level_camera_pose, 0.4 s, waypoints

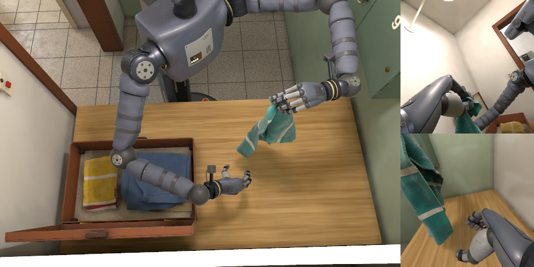R 120 1201 297, 23 67 71, 95 -1 -30, 60, tips 15 9 124, 21 84 125, 4 84 125, -13 84 122, -27 86 109. L 219 855 431, -85 52 -11, 46 83 31, 0, tips 16 -40 125, 22 -54 127, 7 -52 126, -12 -47 122, -27 -49 109. Base. Camera 1402, -2 94 35, 100 2 0
R530800324523567571595499470060t500500500i500500500m500500500r500500500l500500500 L555714358415552489546583531000t500500500i500500500m500500500r500500500l500500500 B500500500

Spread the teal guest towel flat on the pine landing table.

R532801327509566574599500488060 L552714360414552496549583527000t506456472i496530484m498513493l500499500
